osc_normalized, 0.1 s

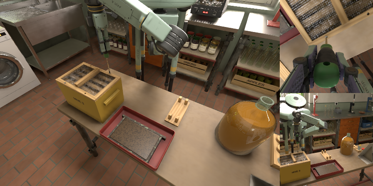R 457 -255 367, -1 0 -100, -82 -57 0, 31. Base. Camera 1078 -5 686, -70 -9 -71, -12 99 -1

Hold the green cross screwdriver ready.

[-0.002, -0.002, 0.000, 0.000, -0.001, -0.317, 0.76, 0.000, 0.000, 0.000]
